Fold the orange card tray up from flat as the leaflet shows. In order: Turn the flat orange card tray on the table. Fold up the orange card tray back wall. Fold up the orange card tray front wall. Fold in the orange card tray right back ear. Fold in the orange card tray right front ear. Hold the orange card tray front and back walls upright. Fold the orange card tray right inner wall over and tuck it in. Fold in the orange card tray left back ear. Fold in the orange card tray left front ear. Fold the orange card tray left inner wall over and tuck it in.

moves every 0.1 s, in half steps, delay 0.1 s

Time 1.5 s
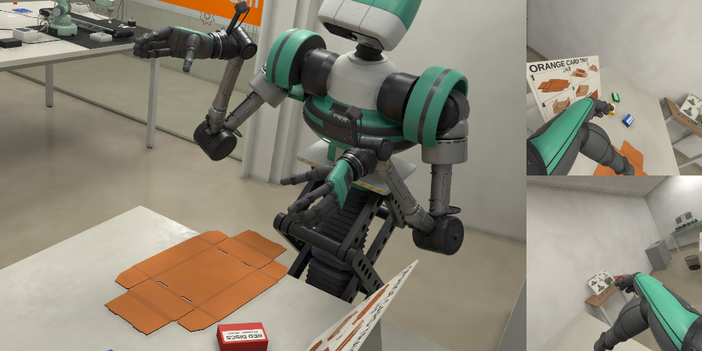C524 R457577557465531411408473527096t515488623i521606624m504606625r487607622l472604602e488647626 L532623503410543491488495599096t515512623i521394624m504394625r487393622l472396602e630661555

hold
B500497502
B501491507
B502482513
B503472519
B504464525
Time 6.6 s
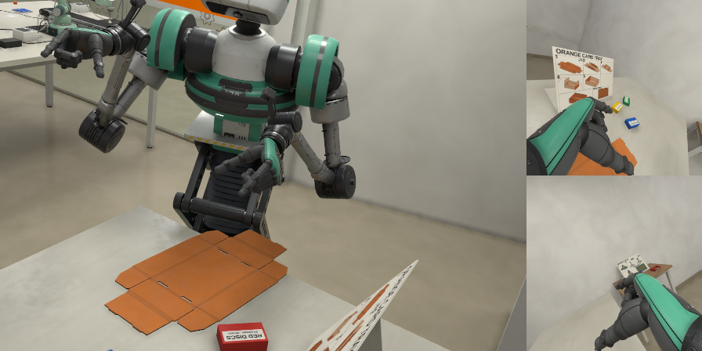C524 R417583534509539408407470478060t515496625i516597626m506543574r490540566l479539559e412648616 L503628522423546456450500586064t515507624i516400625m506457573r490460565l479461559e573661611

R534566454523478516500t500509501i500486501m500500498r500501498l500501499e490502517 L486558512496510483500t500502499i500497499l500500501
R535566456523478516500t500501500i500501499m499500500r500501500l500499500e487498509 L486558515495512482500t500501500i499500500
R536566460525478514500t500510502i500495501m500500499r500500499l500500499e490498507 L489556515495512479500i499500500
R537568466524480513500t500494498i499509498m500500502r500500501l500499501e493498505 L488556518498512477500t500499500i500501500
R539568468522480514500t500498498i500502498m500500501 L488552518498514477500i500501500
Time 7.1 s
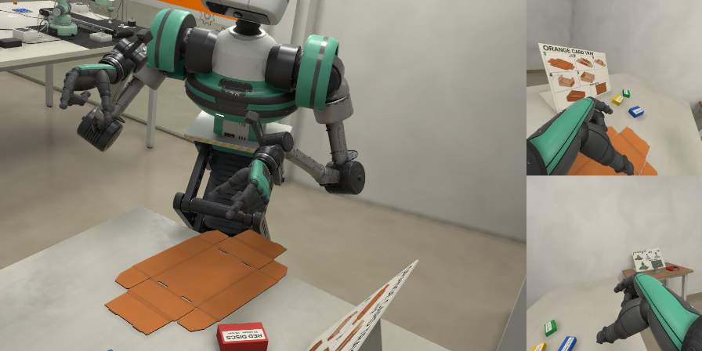C524 R426601524519558421418465455053t515500626i516592627m506543573r490541565l478539559e410648620 L500643525428556460459511590065t515508624i515399625m506457575r490460566l479461560e580660618

R539572468523478516500i500505498 L488554518500514476500i500501500e525490494
R539570468522478514500t500501499i500498498 L490550517499514474500t500499500
R539570468522480514500t500504500i500499499 L491544516500516473500t500498500i500502500
R540572470522480514500t500505499i500496500 L493540517503518473500
R539572472522480514500t500505498i500495496 L493538517505518472500
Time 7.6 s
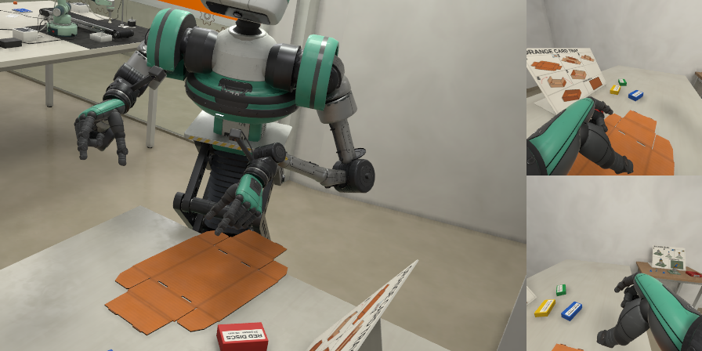C524 R438623514523578442435468431052t515501624i515592625m506543574r490540566l478539559e410648619 L497659530440574470477520595061t515505624i515401625m506457575r490460566l479461560e586657617

R539574475522480514500t500505495i500495495 L491536516504518471500t500499500i500501500
R539574480522480514500t500507495i500494495 L491534516505518472500t500498500i500502500
R541576481522480514500t500513500i500489501m500500498r500500499l501501499 L493532515505518472500
R541576481522480514500t500500499i500499497m500501500r500500501l501500500e508492480 L493530515505520472500
R542576483522480514500t500501493i500499492m500500501 L493528515505520472500t500499500
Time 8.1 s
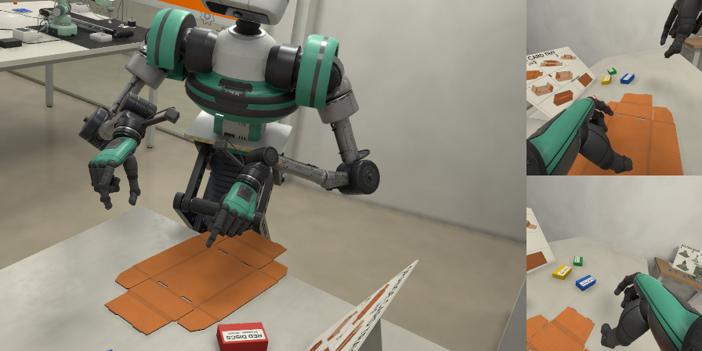C524 R449645509521591464454477414034t515513621i515581622m506543573r490540565l479539559e413647614 L495669535458589482499519598057t516503624i515404625m506457575r490460566l479461560e587655610

R540576484522480514500t500499490i500503492m500500501r500500501 L496526515506520474500t500498500i500501500
R540578487522480514500i500499492 L496524515507520475500
R538578488522478514500t500503493i500496493 L495524513508520473500i500502500
R539580490523478516500t501505495i501495495 L493524515508520473500i500501500
R539580490523480516500i501495497 L495522513506520474500t500499500i500501500
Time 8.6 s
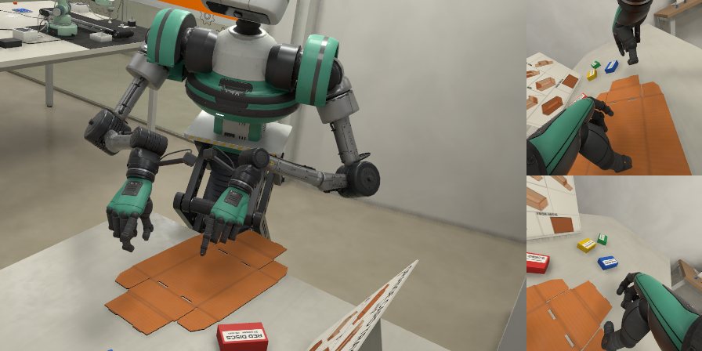C524 R460667506513599489475492404032t515514609i516579609m506544574r490540566l479539559e418645608 L494677540480598494521510597055t516501624i515406625m506457575r490460566l479461560e586654603

R540582491522480514500t501504498i501496499 L495520513507520475500e487494468
R540582494520480515500t500504499i500496500 L495520513509520474500
R528560495515484511500t500506498i500494498m500500499r500500499l500500499 L495516511506514481500
R513524498t500502500i500498500m500500501l500501500 L496506505501506492500
Rt501504499i501495499m500500499r500500499l500500499
